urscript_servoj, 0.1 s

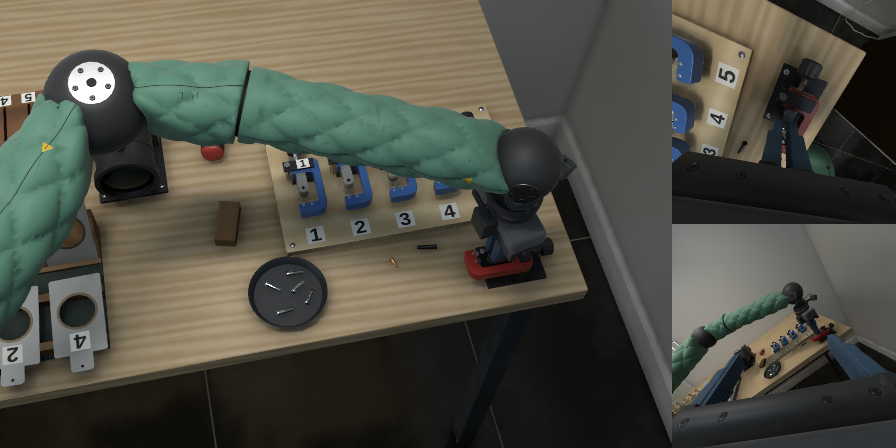R joints 26 74 -15 143 64 -25 -133, 599 -225 261, 67 74 -7, 67 -64 -37, 110. L joints 101 21 -106 77 -78 81 29, 912 31 49, 0 0 -100, -41 -91 0, 7. Torso joints 498. Camera 307 -236 1182, 36 34 -87, 70 -71 1
servoj([0.4603, 1.2950, -0.2679, 2.4920, 1.1166, -0.4310, -2.3251]) # right
rq_move(0) # right
servoj([1.7632, 0.3750, -1.8501, 1.3474, -1.3534, 1.4071, 0.5076]) # left
rq_move(239) # left
set_torso([0.498])

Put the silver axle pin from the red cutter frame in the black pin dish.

servoj([0.4599, 1.2955, -0.2670, 2.4928, 1.1161, -0.4310, -2.3242]) # right
servoj([1.7695, 0.3757, -1.8461, 1.3479, -1.3490, 1.4141, 0.5074]) # left
rq_move(255) # left
